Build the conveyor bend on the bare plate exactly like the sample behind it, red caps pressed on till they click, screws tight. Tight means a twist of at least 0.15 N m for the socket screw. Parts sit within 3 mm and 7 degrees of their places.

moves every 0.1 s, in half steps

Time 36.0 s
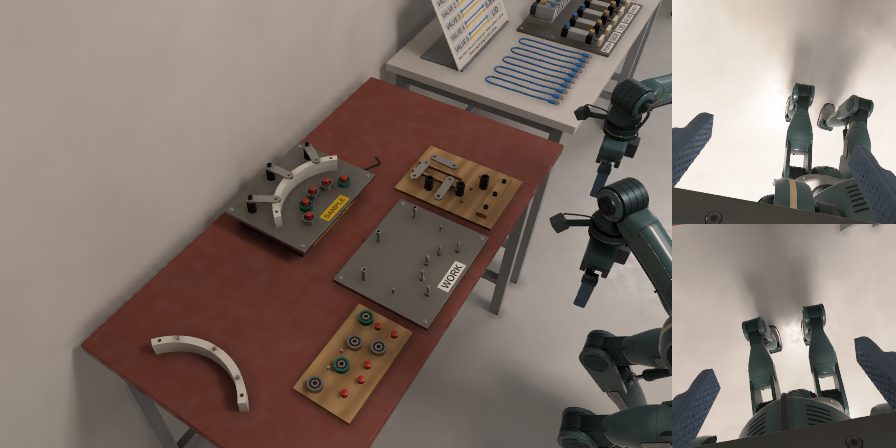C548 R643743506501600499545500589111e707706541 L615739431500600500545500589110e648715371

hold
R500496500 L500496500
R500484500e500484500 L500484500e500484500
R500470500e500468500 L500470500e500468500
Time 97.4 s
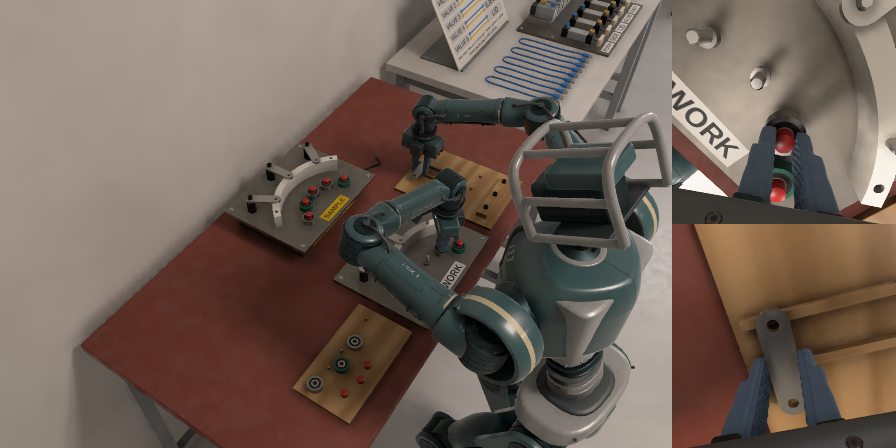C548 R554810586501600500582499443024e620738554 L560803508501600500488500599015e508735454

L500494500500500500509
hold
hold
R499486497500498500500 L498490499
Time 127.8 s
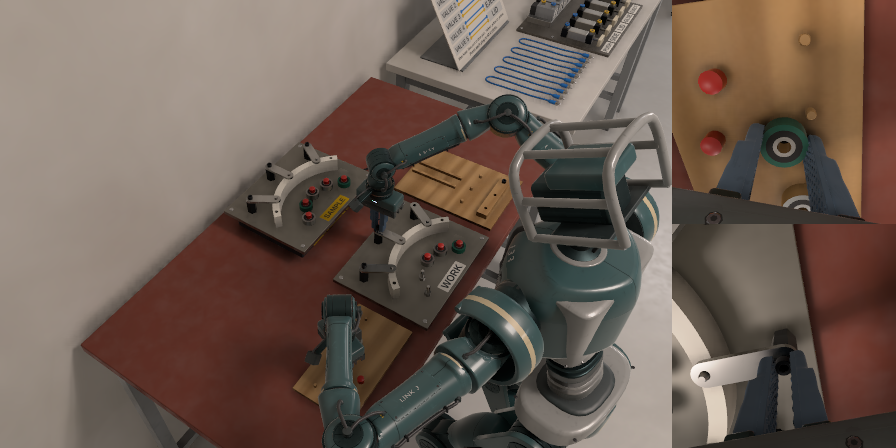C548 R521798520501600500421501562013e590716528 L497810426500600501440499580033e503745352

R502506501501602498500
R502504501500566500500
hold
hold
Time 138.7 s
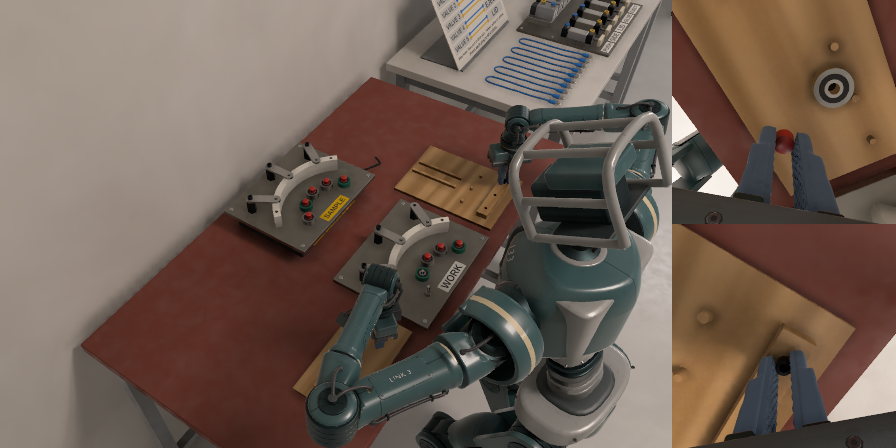C548 R612808570501600499599499516012e681738549 L519799437500600500471500596015e495739364

L548492588
L549492586
L550490589e480470628
L550490589e493470626
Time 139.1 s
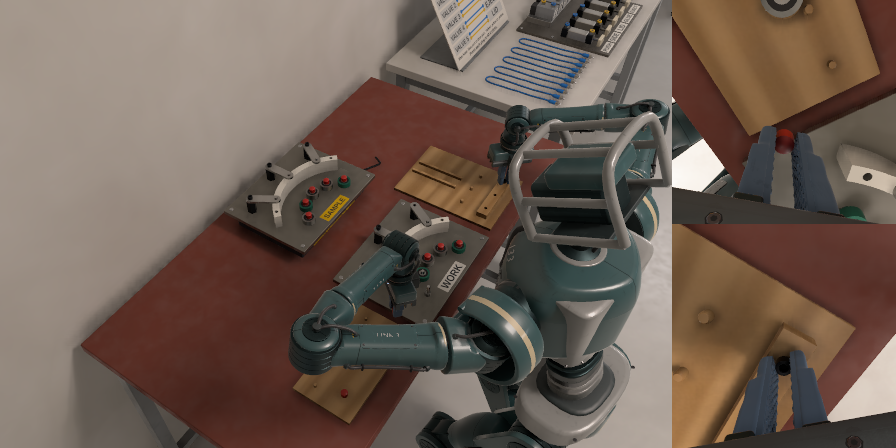C548 R612808570501600499599499516012e681738549 L529797457500600500471501596015e487732393

L549490586e504476618
L549490586e513484612
L548490588e522486609
L547494586
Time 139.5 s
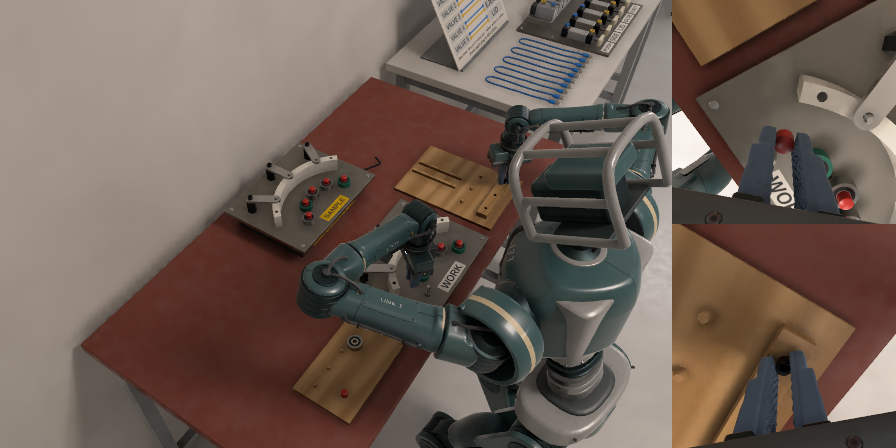C548 R612808570501600499599499516012e681738549 L539795474500600499471501596015e490728419

L544496581
L533506560
L521514539
L509512518
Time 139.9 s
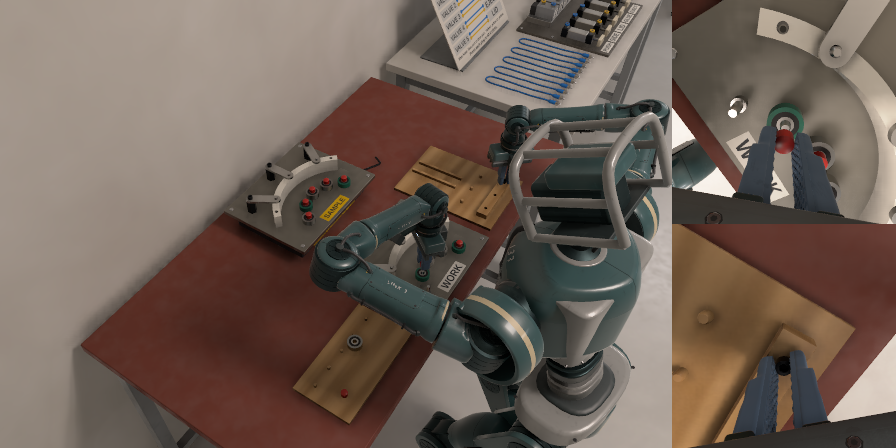C548 R612808570501600499599499516012e681738549 L546796488501600500471501596015e495729434

hold
hold
hold
L500516500
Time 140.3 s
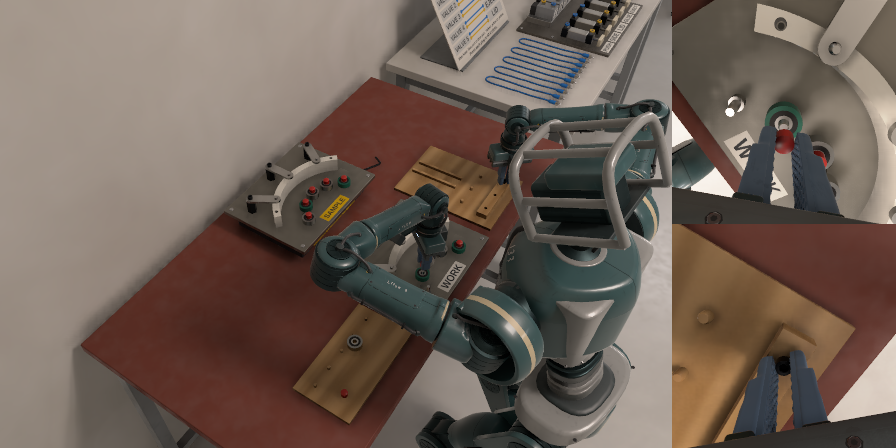C548 R612808570501600499599499516012e681738549 L546797488501600500471500596015e495729434

L500530500
L500526500
L500516500
L500512500
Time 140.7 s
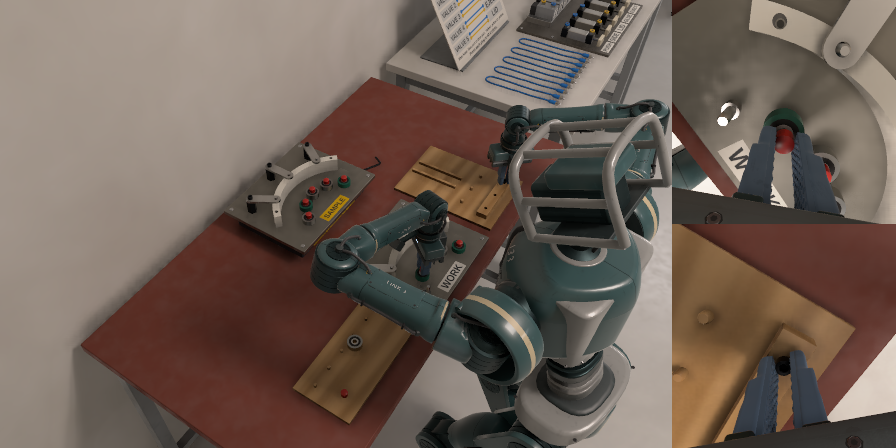C548 R612808570501600499599499516012e682738549 L546801488501600500471500596015e495732435

L500512500
L500512500
L500512500
hold
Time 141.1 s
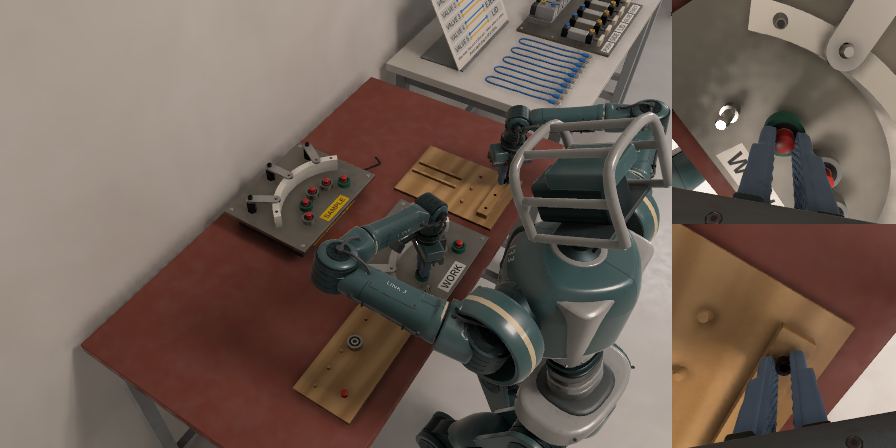C548 R612808570501600499599499516012e681738549 L546803488500600500471500596015e495733436

hold
R499500502 L500506500
L500500500
L500498500
L500496500
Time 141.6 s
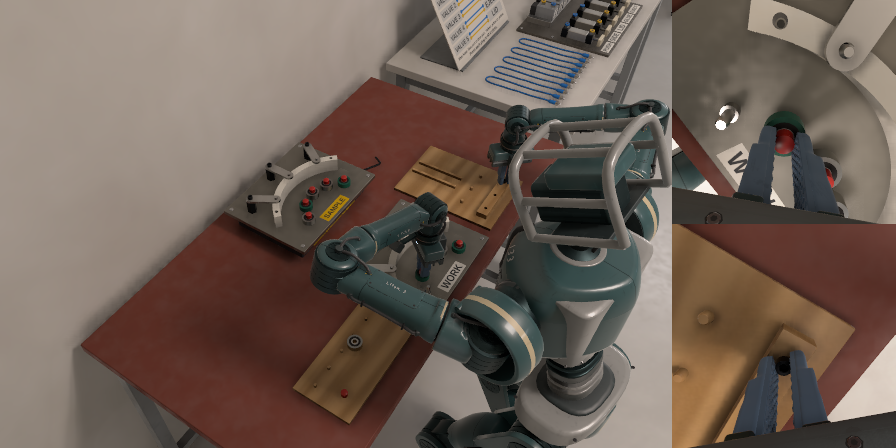C548 R612808570501600499599499516012e681738549 L546803488501600500471500596015e495733435

L500494500
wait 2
L500494500500500500510
L500494500500500500509
hold
